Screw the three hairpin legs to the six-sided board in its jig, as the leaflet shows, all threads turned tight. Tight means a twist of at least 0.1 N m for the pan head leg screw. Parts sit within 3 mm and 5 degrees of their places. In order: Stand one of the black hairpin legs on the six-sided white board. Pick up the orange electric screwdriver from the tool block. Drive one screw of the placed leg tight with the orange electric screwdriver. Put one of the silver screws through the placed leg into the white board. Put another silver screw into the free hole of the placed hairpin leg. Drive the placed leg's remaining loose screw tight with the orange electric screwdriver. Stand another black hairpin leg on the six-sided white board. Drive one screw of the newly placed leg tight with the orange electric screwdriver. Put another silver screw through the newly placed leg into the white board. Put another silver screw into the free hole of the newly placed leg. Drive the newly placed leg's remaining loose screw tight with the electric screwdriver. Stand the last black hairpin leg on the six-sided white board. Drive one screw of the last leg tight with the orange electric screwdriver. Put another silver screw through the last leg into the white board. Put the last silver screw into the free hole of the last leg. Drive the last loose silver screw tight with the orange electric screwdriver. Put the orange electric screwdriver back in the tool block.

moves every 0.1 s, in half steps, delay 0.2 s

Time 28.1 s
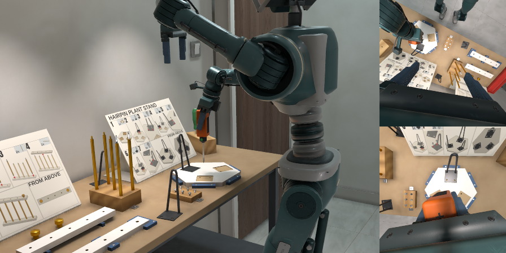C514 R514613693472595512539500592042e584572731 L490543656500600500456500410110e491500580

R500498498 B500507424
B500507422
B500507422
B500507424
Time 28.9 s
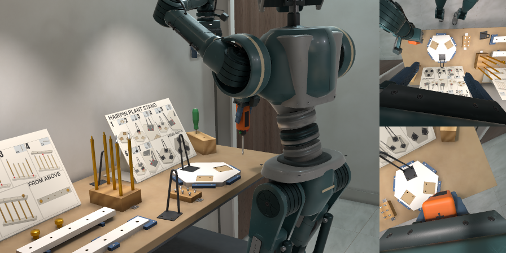C514 R557613712480595524576500565042e637572715 L520543690500600500421500439110e488500621

B500504456
B500503466
B500502476
B500501487
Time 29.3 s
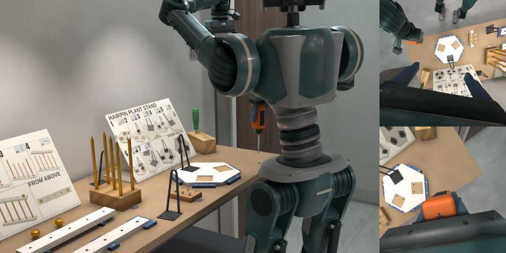C514 R573613714484595526585500553042e654572704 L533543698500600500413500452110e491500636

hold
hold
hold
hold
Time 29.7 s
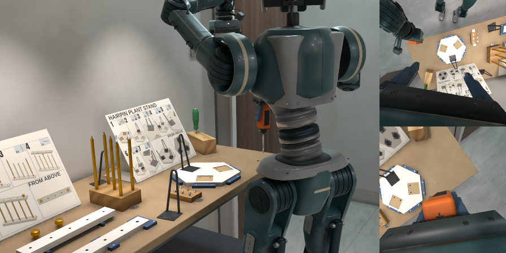C514 R576613714485595527587500550042e658572701 L536543700500600500411500455110e492500640

L493518491500500500460
L481540478500498500460
L468566468502492502460
L459584459504484502460
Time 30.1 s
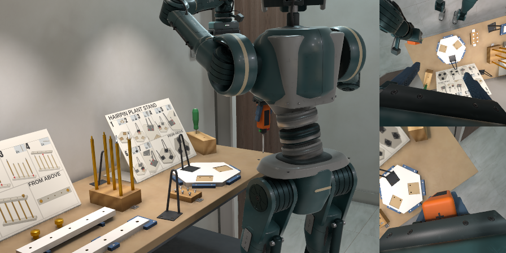C514 R576613714484595527587500550042e658572701 L536544699500600501411500455106e491500639

L454596453504478502460
L452602449504474503460e443528460
L452602449504474503460e449526460
L451602447504474503460e451530462
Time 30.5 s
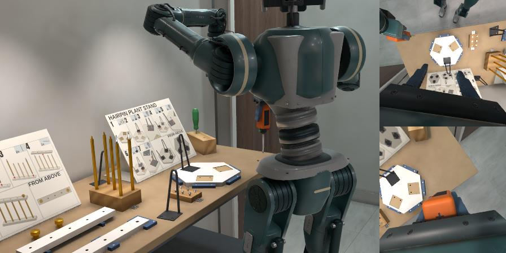C514 R576613714484595527587500550042e658572701 L526564689498600503418500443066e478506633

L449602448505472505500e456534465
L450602450505472505500e462536468
L450602450505472505500e466540470
L450604450503472506500e468542472
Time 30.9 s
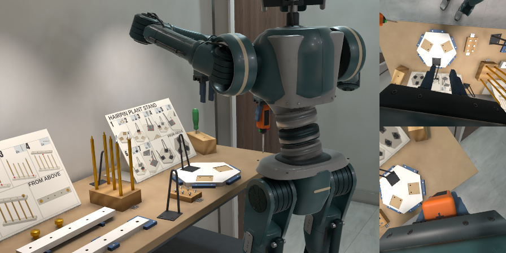C514 R576613714484595527587500550042e658571701 L515587678493600506431500428030e468513625

L452602449503474506500e471544473
L451602447503474506500e473548473
L451602447505472505500e472560469
L452602449505472505500e471574463
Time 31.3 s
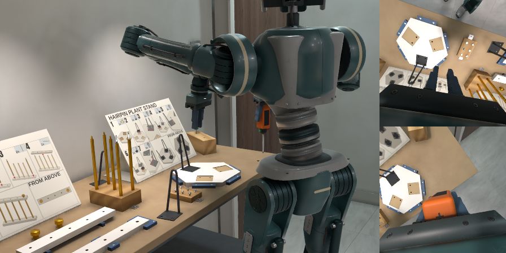C514 R576613714484595527587500550042e658572701 L504610667488599507447500415021e461522618

L452604451503474506500e475590459
L452604453501476506500e483588458
L459600459501482506500e489582459
L470590467502490504500
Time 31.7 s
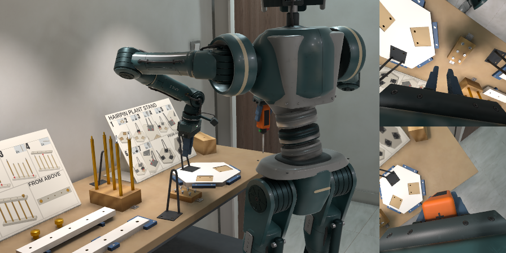C514 R576613714485595527587500550042e658571701 L494633656483598506466500406021e455538611

L482572480502494502500
L493550493
L500524500
L500508500
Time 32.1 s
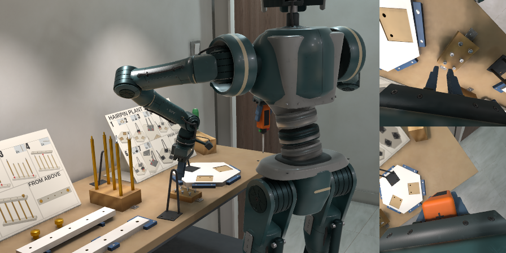C514 R576613714485595527587500550042e658572701 L488651650480598506473500404021e454552605

hold
hold
hold
L498510496
L495520495
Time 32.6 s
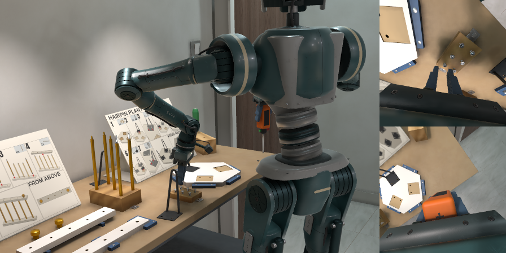C514 R576613714485595527587500550042e658572701 L488653650480598506473500404021e455554606

L496524497
L500520500
L500514500
L500508498
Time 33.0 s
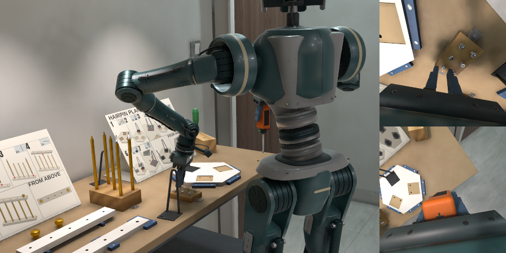C514 R576613714485595527587500550042e658572701 L487657649480598506473500404021e455556606

L500504498
hold
hold
L500500500500500500478
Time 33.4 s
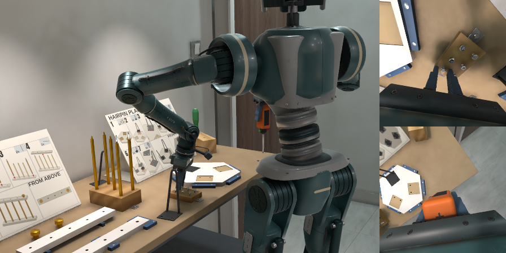C514 R576613714485595527587500550042e658572701 L487658649480598506473500404021e455557606

hold
hold
hold
hold
hold
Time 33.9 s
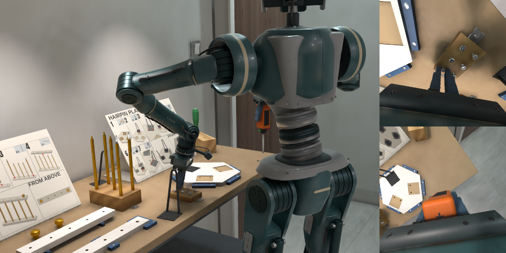C514 R576613714485595527587500550042e658572701 L487659649480598506473500404010e455557606

L500480500
L503462506500502500500
L506456532500508500500
L513458561500516500500
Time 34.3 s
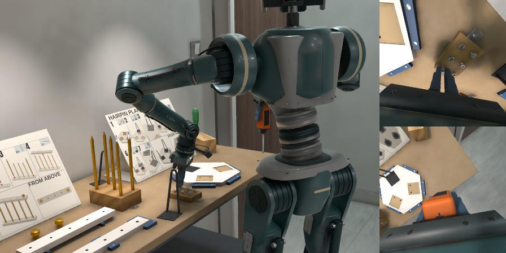C514 R576613714485595527587500550042e658572701 L487656649480598506473500404009e455556606

L518468586500526500500
L522480602500534500500
L523490608500536500500e535490576
L523496608500536500500e541494576
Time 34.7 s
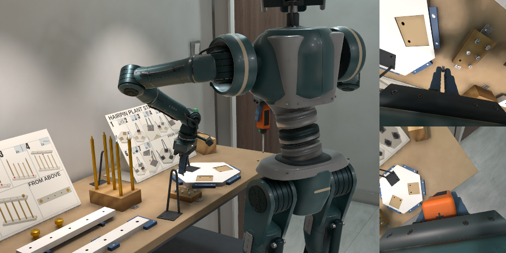C514 R576613714485595527587500550042e658572701 L490648664481598509458500409009e456552612

L523500612502538500500
L525506606502536500500
L521516592502528500500
L517526575502520500500
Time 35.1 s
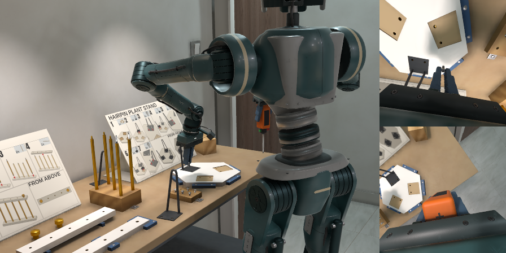C514 R576613714485595527587500550042e658572701 L495647688484598513435500424009e465551629

L509532543
L502532516500504500500
L498520502
L500508498
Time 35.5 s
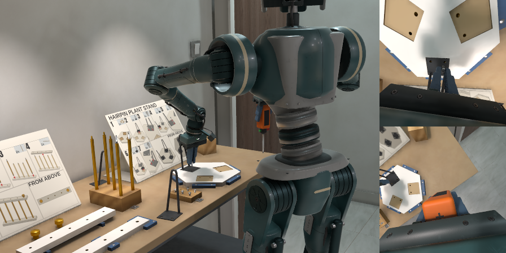C514 R576613715485595527587500550042e658572701 L498653701486598515426500432009e475557638

hold
hold
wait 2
L498504496
L495506495
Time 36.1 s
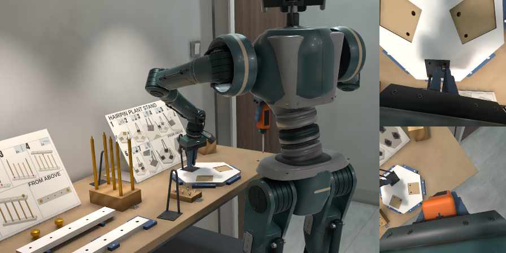C514 R576613714485595527587500550042e658572701 L498655701486598515426500433009e476558639

L497506494
L500506498
L500508500
L500508500
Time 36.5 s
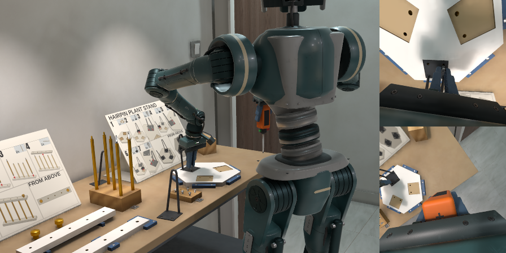C514 R576613714485595527587500550042e658572701 L498656700486598515426500433009e475559638

L500510500
L500510500
L500510500
L500508500
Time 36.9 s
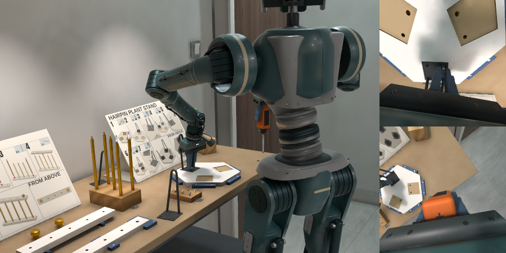C514 R576613714485595527587500550042e658572701 L498658700486598515426500433009e476560638

hold
hold
hold
L500500500502500500512
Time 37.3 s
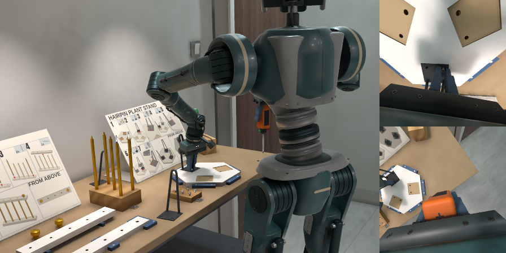C514 R576613714485595527587500550042e658572701 L498659700486598515426500433009e477561638

hold
L500500500500500500500
hold
hold
hold
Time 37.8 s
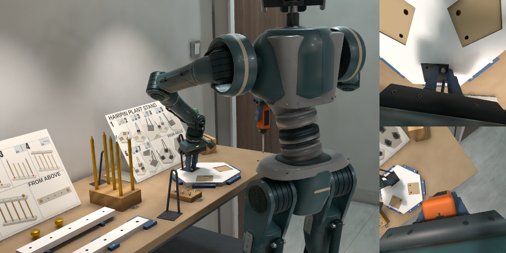C514 R576613714485595527587500550042e658572701 L498659700486598516426500433021e476561638

L500480498
L499460490500498500500
L495454462500488500500
L494458430500476500500
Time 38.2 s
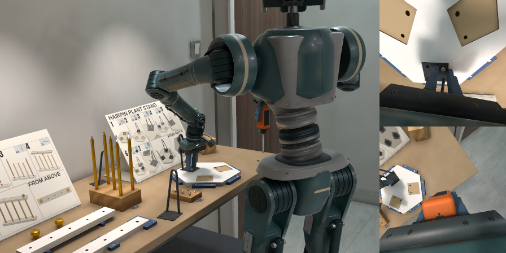C514 R576613715485595527587500550042e658572701 L498657700486598515426500433021e476560638

L491468404500466500500
L489478391498458500500
L490486384498452500500
L490490384498452500500e462494438
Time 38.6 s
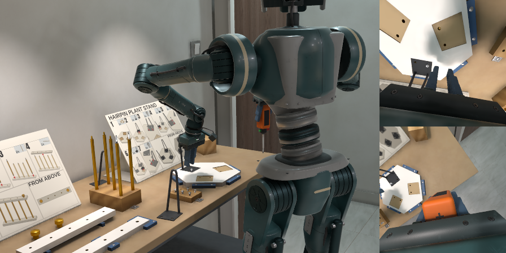C514 R576613714484595527587500550042e658572701 L497649687484598514437500422021e467553630

L490496382498452500500e466498436
L490502384500454500500e470504431
L492514396500464500500
L494524414498474500500
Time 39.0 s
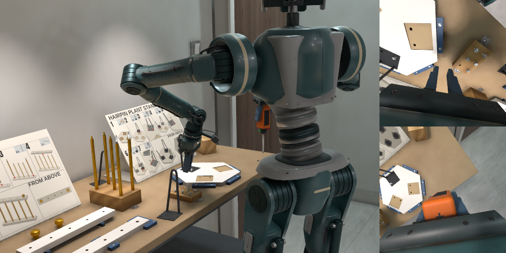C514 R576613714484595527587500550042e658572701 L494647658480598506473500404021e458552616

L496530450498486500500
L498532480500494500500
L500522496
hold
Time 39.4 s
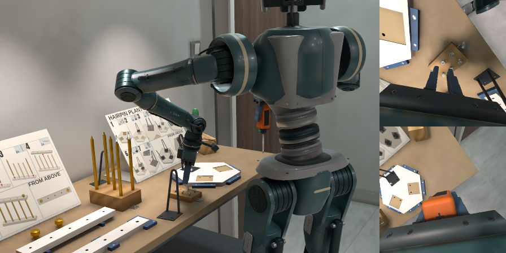C514 R576613714485595527587500550042e658572701 L493652643479598502489500401021e455555605

hold
hold
hold
L503508506
L505518507
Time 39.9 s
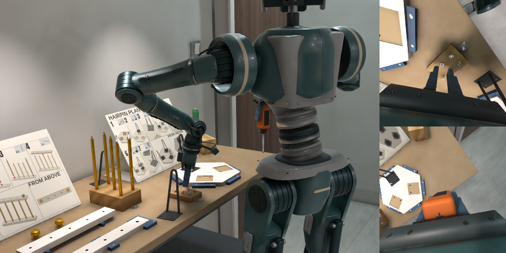C514 R576613714485595527587500550042e658572701 L493654643479598502490500401021e455557605

L505520505498500500500
L500518502
L500512500
L500508498
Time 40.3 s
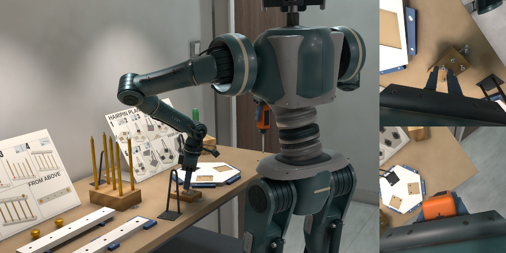C514 R576613714485595527587500550042e658572701 L494657644479598502490499401021e456559607

hold
hold
L500500500500500500479
hold
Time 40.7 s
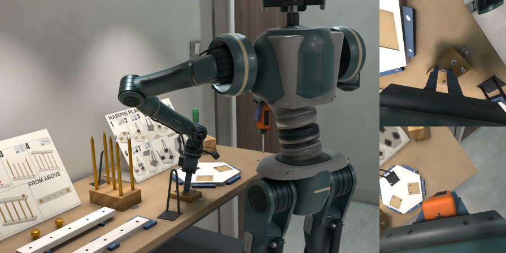C514 R576613714485595527587500550042e658572701 L494659644479598502490499401021e457560608

hold
hold
hold
hold
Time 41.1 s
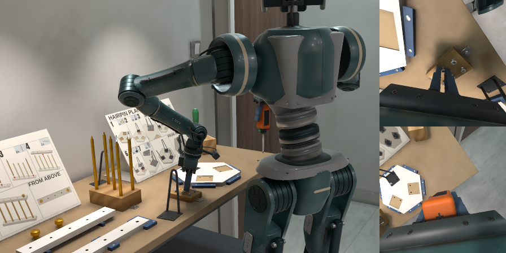C514 R576613714485595527587500550042e658572701 L494659644479598502490499401009e457560608

L500478502
L501456510500502500500
L507450543500510500500
L514460581500518500500e515474555
L517474611500526500500e529482577
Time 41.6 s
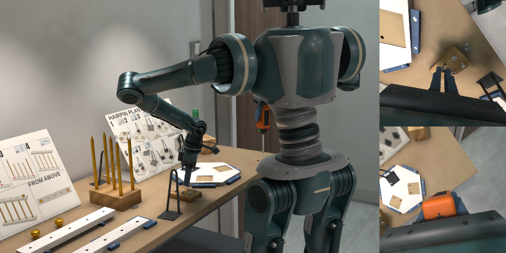C514 R576613714485595527587500550042e658572701 L494653646479598502488500401009e456557607

L518484621500530500500e538488580
L521492622500532500500
L521496626502532500500
L521500626502532500500
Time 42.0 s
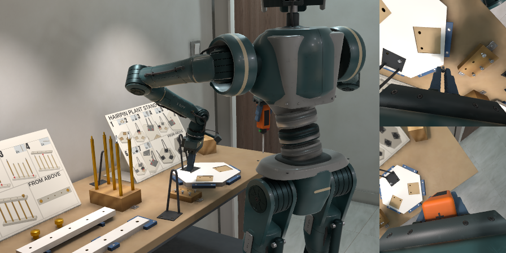C514 R576613715485595527587500550042e658572701 L498647670480598506469499405009e461553621

L519504623502532500500
L519514612502528500500
L516526597502520500500
L509534561502512500500
